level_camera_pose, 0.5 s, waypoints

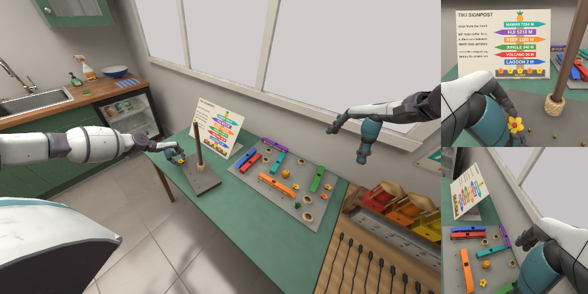R 410 318 362, 1 100 0, -5 0 100, 119, tips 21 -14 152, 30 130 154, 6 130 155. L -244 663 596, 45 87 -22, -45 0 -89, 19, tips 22 -30 153, 23 -83 155, 9 -55 80. Base. Head 22 43. Camera 752, 0 68 73, 100 0 0
R602580340501600500495500600119t500500500i500500500m500500500 L439666399545587478455500411019t500500500i500500500m500500500 B500500500 E500500

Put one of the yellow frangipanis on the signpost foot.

L447669396545587478455500411004t501486497i502513497
